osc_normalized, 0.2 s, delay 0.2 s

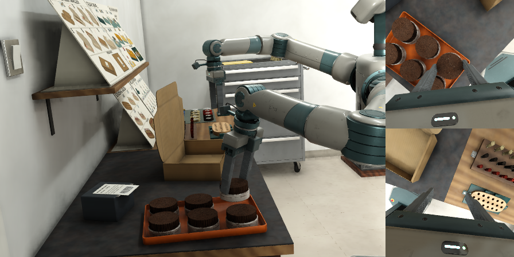R 676 -282 168, -1 0 -100, 42 -91 0, 100. L 513 405 80, 25 -13 -96, -47 -88 0, 78. Base. Camera 332 1547 519, 24 -94 -23, -97 -23 -8

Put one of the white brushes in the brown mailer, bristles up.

[0.000, 0.000, 0.000, 0.000, 0.000, 0.000, -0.56, 0.000, 0.000, 0.000, 0.000, 0.000, 0.000, -0.06, 0.000, 0.000, 0.000]
